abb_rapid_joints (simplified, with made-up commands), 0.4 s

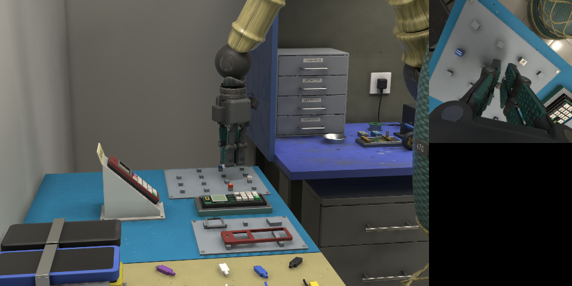R joints 154 -11 -8 130 29 -29 130, 559 -234 56, 0 0 -100, -36 93 0, 11. Torso joints 525. Camera 754 1124 440, -11 -96 -25, -99 11 0
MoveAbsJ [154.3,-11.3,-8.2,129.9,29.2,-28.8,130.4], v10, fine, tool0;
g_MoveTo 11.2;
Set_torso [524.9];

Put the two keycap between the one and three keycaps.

MoveAbsJ [154.9,-6.0,0.7,128.5,10.8,-26.7,107.4], v150, fine, tool0;
g_MoveTo 9.0;
